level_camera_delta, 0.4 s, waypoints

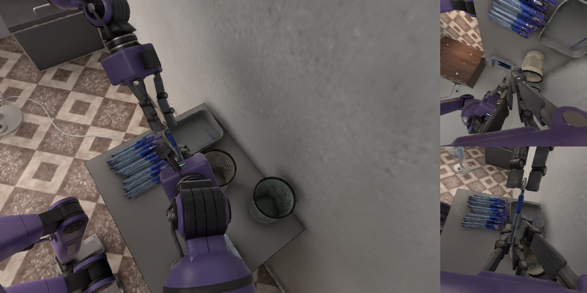R -42 561 252, -19 73 65, 90 -14 42, 9. L -97 514 328, 40 67 -63, 47 44 77, 4. Camera 1347, 7 88 47, 100 -8 0

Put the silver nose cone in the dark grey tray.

R503499497500506504491 L490483519505504496501
